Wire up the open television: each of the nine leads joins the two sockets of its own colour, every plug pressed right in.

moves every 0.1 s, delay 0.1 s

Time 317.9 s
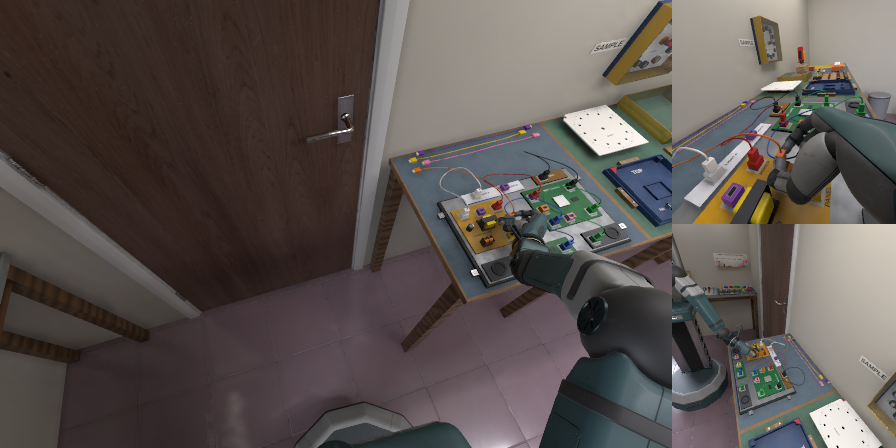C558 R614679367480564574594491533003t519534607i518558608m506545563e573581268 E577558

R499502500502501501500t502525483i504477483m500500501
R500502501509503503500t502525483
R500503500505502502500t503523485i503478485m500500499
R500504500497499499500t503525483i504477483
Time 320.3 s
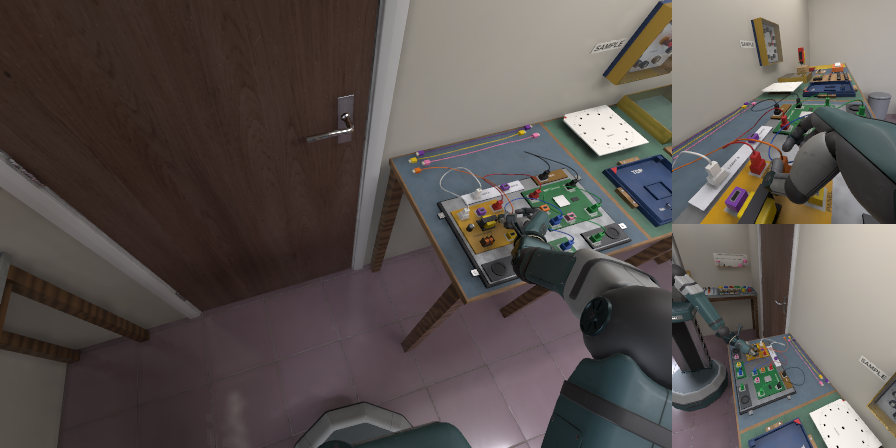C558 R613676367480564574594492533009t522529607i518562608m506545563e573580267 E577558

Rt497501500m500498507
Rt497501500m500500506
Rt497505500i500495500m500500506
hold
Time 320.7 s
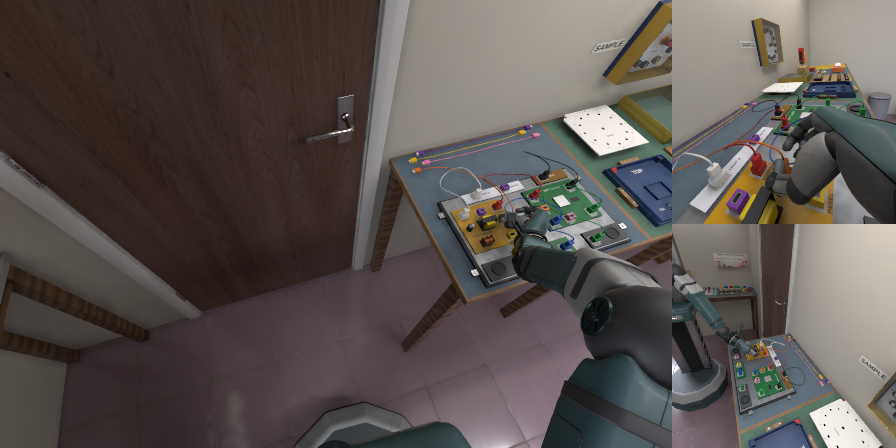C558 R613676367479564574594492533008t519531606i518563608m506543571e573579267 E577558

R500500500
Rt500502500i501495500
Ri500495500
Rt500502500i500495500
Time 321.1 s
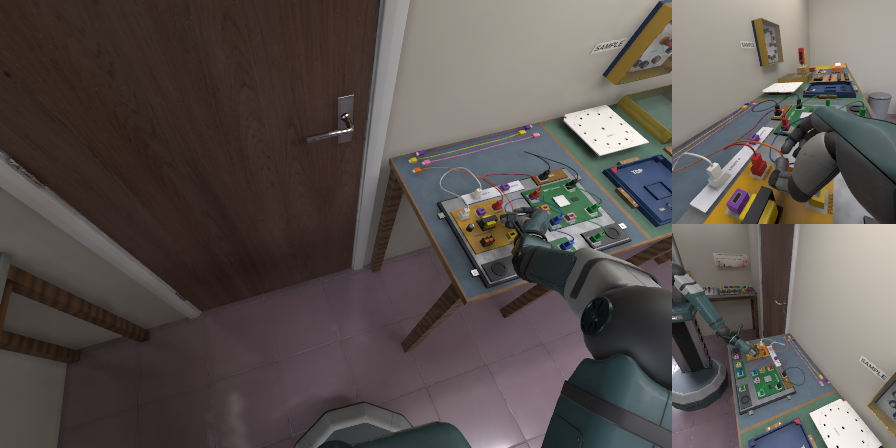C558 R613676367479564574594492533000t517535607i519556608m507544574e573579267 E577558

Rt500502500i501495500
Rt500503500
Rt500503500i501495499
Rt500504499i501495498
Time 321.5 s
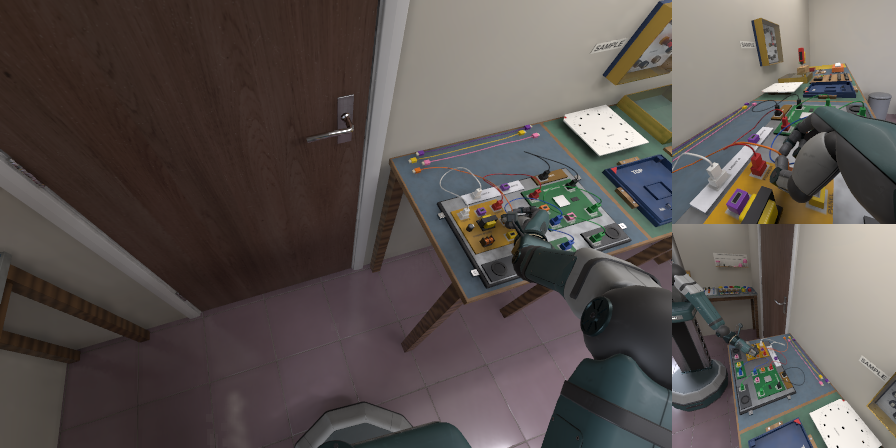C558 R613676367479564574594492533000t518537607i519552608m507544574e573579267 E577558

R500500500t500505499
R500502500t500505499
R500504500t500504497i500496497
R500507500t501510493i501490493m500500497
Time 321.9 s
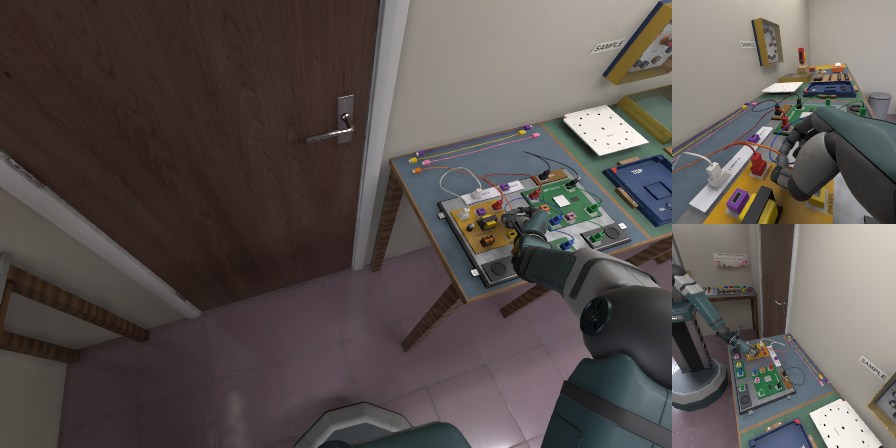C558 R614677367480564574594492533000t518539607i520551608m507544574e573580267 E577558

R500510500t502516489i503485488
R499512500t502518489i503484488m500500497
R500514500i503485489m500500497
R500515500m500500497
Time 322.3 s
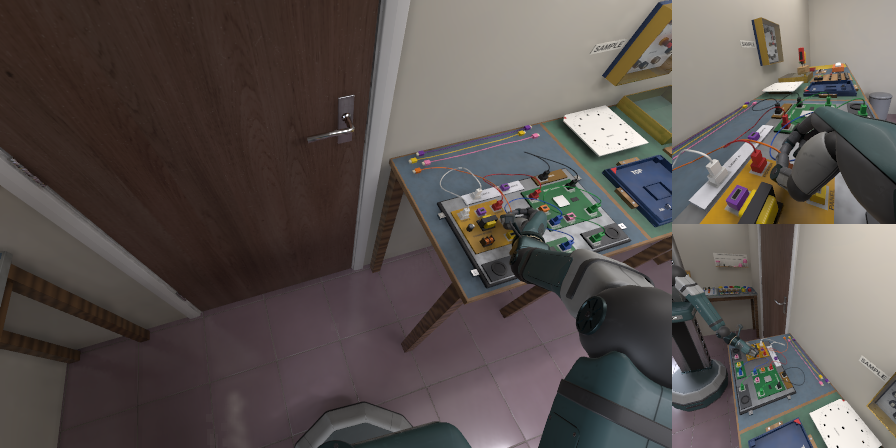C558 R614678368480563575594491533000t519540605i520549606m507544571e574581268 E577558

R500517500m500500497
Rm500500497
Rt501517491m500500497
Rm500500497
Rm500500497
Rt501516491i503486491
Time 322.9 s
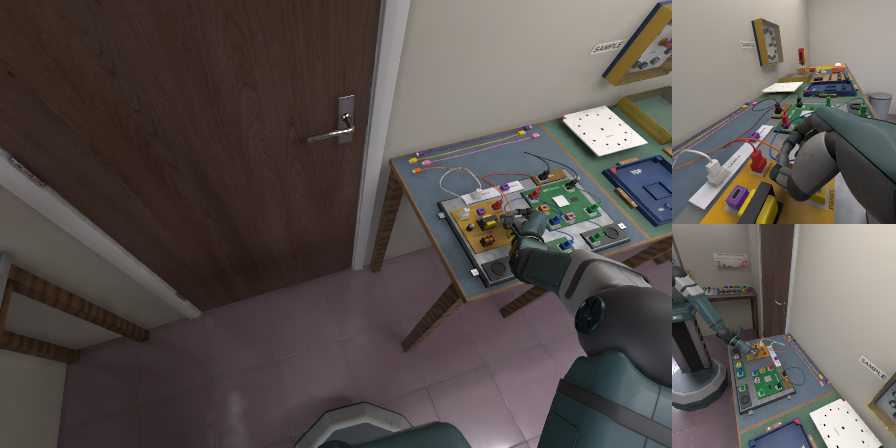C558 R614678368480563575594491533000t520540605i520549606m507544566e574582269 E577558

R500515500t500511494i502492494m500500501
R500512500t499500499i500504500m500498504
R500508500t498493502i498512502m500499508
R501503500t498491503i498514503m500500505
R501500499t497489504i497514504m499501506
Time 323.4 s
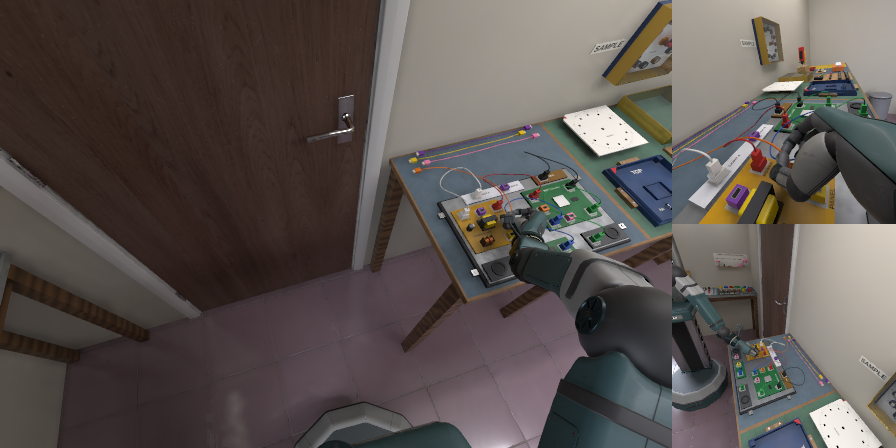C558 R613678368479564574594492533000t520540603i520552604m507542568e573581268 E577558

R500497498t497490503i498510502m500500502
R500492495t497492503i500502501m500500502
R501487492t498494501i500501500m500500501
R497482490498499499500t500500499i500499500
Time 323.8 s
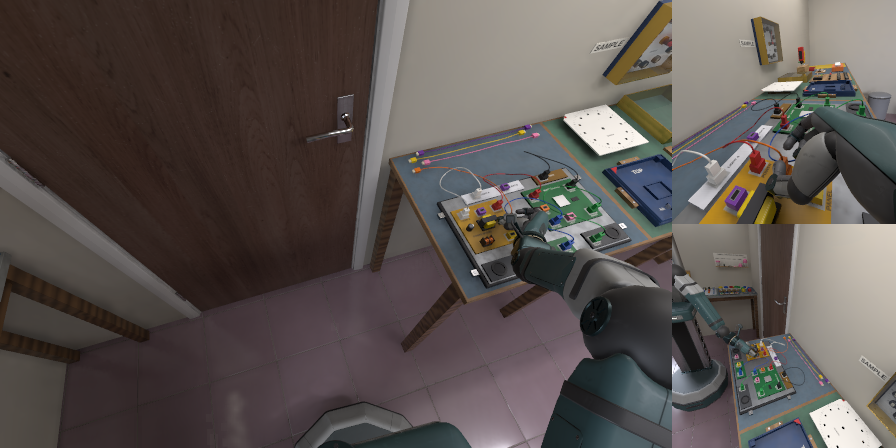C558 R613677366480564574594492533011t517528607i517566608m506543573e573579266 E577558

R488479490496497498500
R473480495492492495500
R458485501488487493500
R446490507486483491500
